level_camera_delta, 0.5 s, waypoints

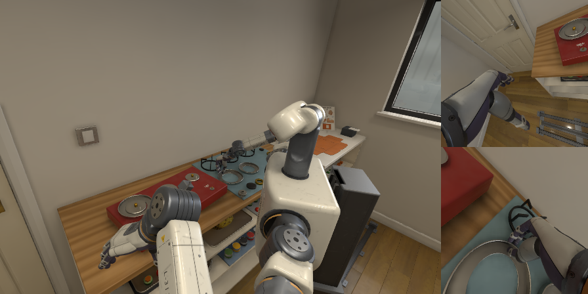R 49 728 1195, 0 100 0, -77 0 64, 10, tips 15 33 125, 24 57 126, 7 59 126, -10 40 66, -22 39 60. L -163 463 343, 0 100 0, 97 0 -22, 96, tips 15 12 123, 21 -106 124, 4 -106 125, -13 -107 122, -28 -104 102. Base. Camera 754, 3 42 91, 100 -6 0

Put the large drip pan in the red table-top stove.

R500501500500500500490t500508500i500496500m499493500r500500500l500500500 L500500500
